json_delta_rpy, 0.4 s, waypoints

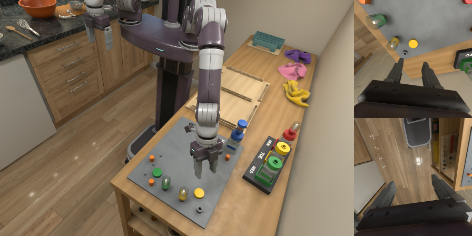R 326 -127 1196, 0 0 -100, 0 100 0, 94. L 521 525 1017, 16 26 -95, -83 56 1, 48. Base. Camera 940 590 1641, -65 -31 -69, -52 85 10

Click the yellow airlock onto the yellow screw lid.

{"right": {"position": {"x": -0.3, "y": 0.0, "z": 0.0}}, "left": {"position": {"x": 65.0, "y": -37.2, "z": -43.0}, "rotation": {"roll": -1.4, "pitch": 0.4, "yaw": -1.3}}, "base": {"forward": 0.0, "left": -0.2, "turn_left": 0.0}}
